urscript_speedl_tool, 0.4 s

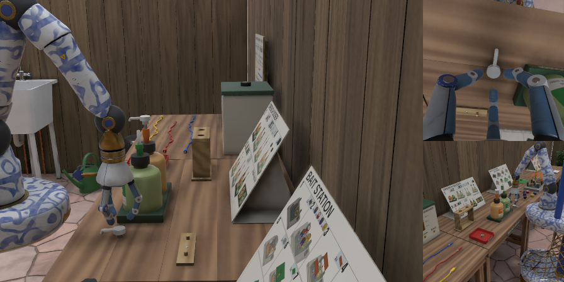R -251 488 1076, 0 100 0, 39 0 92, 43, tips 0 -30 146, 25 15 146, -26 15 147. Base. Camera 549, 0 26 96, 100 2 0

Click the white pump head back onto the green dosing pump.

speedl(in_tool([0.003, 0.002, 0.083, 0.00, 0.00, 0.00]), a=5)
rq_move(178)
set_thumb([0.000, 0.000, 0.000])
set_index([0.000, 0.000, 0.000])
set_middle([0.000, 0.000, 0.000])
set_base([0.000, 0.000, 0.000])
